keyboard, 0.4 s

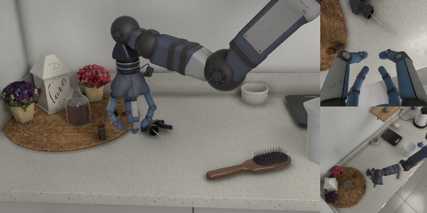R -94 516 1041, 0 100 0, 24 0 -97, 44, tips 0 -31 147, 29 0 146, 0 29 146, -29 0 146. Base. Camera 609, -2 41 91, 100 4 0

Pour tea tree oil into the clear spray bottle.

B 80 -53 0.0
